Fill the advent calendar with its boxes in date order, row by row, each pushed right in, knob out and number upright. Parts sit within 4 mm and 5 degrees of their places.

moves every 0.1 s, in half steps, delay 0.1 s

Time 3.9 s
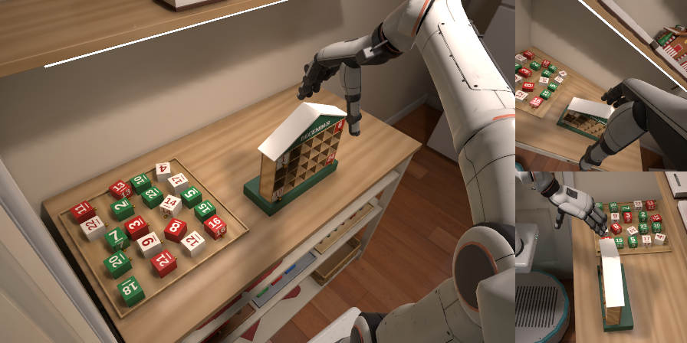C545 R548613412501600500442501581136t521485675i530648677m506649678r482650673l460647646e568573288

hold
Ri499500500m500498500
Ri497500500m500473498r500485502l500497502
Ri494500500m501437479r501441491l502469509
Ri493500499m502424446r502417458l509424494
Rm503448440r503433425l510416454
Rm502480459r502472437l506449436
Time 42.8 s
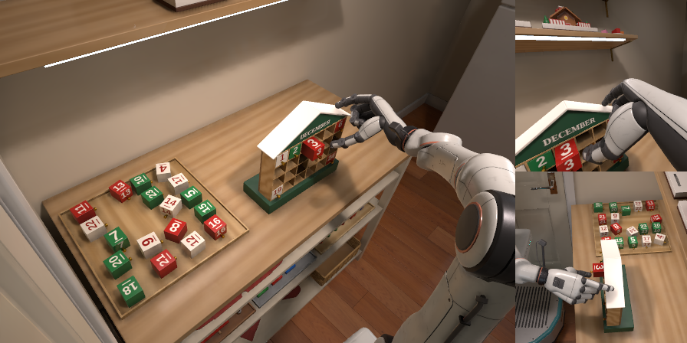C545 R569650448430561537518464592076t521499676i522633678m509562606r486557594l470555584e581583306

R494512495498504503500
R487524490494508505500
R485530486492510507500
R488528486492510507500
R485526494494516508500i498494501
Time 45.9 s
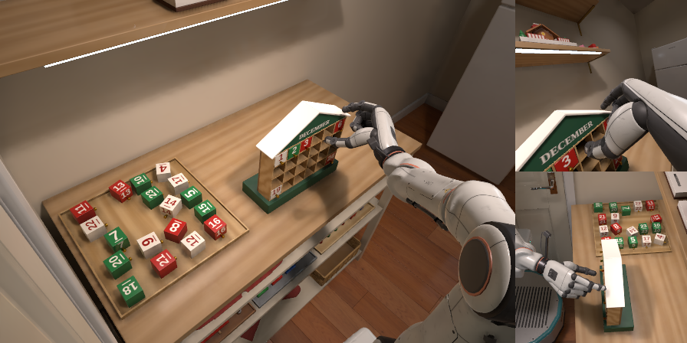C545 R570649444440549563546457578055t521513677i521617678m509562606r486557594l470555584e576582291

R465474419508464476500t500510500i500488500
R438470406509454472500t500510500i500494500
R419472407508450473500t500499500
R401478419504448471500t501506499i501490498m500500498r500500498l501500499
R388488433502446471500t500502500i500497500m500501500r500499500l501500500
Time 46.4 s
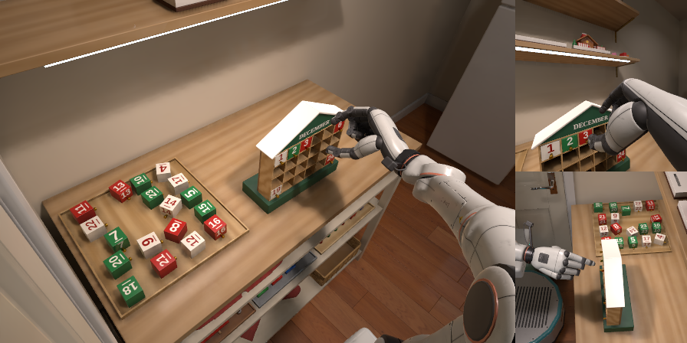C545 R556642422434560544505445583038t521524677i521605678m509562605r486557594l470555584e571583277

R378500453500444470500t500505500m500500501
R371512469500446470500t500506500i500496500m500500501r499500500
R370522483503450470500t500502500i500501500r500501500
R368530493504452471500
R368538506507454470500
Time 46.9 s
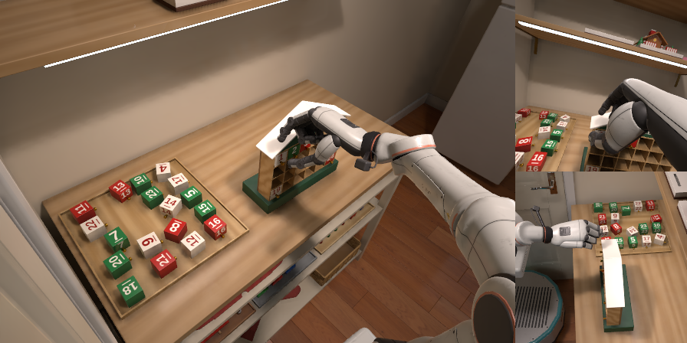C545 R523646411441579515452451573029t522531676i522601678m509562605r486557593l470555584e576582285

R370542517509458472500
R374546531515462474500
R380550540519466474500
R380554547522466477500
R384552551523468480500
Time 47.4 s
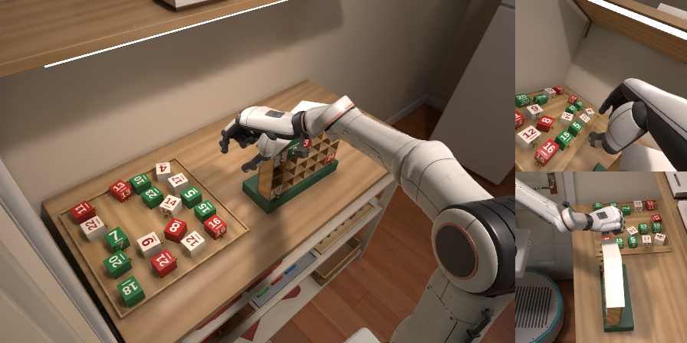C545 R491660419463593505417465543030t522530676i522603678m509562605r486557594l470555584e570584312

R385554554527470480500
R386556555529472482500
R392556554532472484500
R389558555534472485500
R390562553535472484500
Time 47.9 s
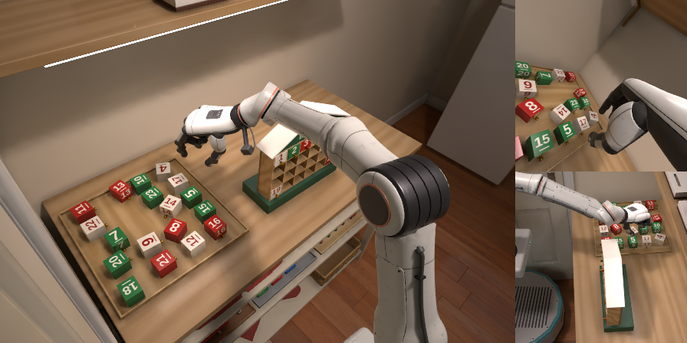C545 R463675435479596519403477510031t522530676i522603678m509562605r486557594l470555584e553597336

R393564553535472484500
R404564548535472486500
R419562542532474487500
R444550528527478488500
R466536515517484490500
